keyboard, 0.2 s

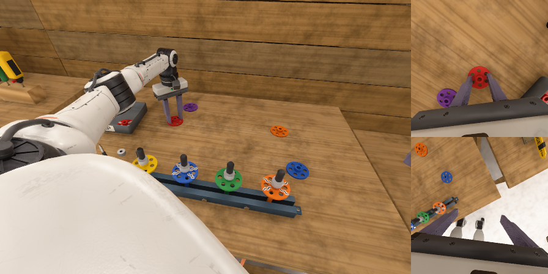R 373 222 148, 0 100 0, 66 0 -75, 128. L -135 496 676, 0 100 0, -83 0 -56, 44. Base. Head 49 42. Camera 514, 0 67 74, 100 0 0

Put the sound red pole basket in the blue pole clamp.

L> f1 x40
